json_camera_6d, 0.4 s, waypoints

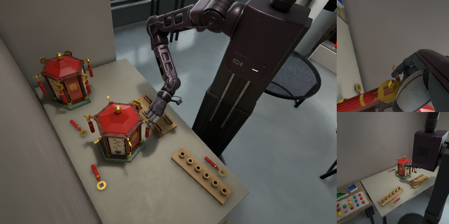R -82 48 854, -61 72 33, -3 40 -92, 31, tips 12 9 104, 12 70 105, 5 36 62, -8 34 56, -18 33 50. Base. Camera 910, 12 -61 -78
{"arm": {"position": [-0.082, 0.048, 0.854], "rotation": [0.794, 0.566, 0.222, -0.026, 0.396, -0.918], "gripper": 0.031, "thumb": [0.012, 0.009, 0.104], "index": [0.012, 0.070, 0.105], "middle": [0.005, 0.036, 0.062], "ring": [-0.008, 0.034, 0.056], "little": [-0.018, 0.033, 0.050]}, "base": [0.000, 0.000, 0.000]}

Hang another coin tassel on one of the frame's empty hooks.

{"arm": {"position": [-0.081, 0.045, 0.851], "rotation": [0.794, 0.566, 0.222, -0.026, 0.396, -0.918], "gripper": 0.032, "thumb": [0.012, 0.008, 0.104], "index": [0.012, 0.070, 0.105], "middle": [0.005, 0.036, 0.062], "ring": [-0.008, 0.034, 0.055], "little": [-0.017, 0.033, 0.050]}, "base": [0.000, 0.000, 0.000]}
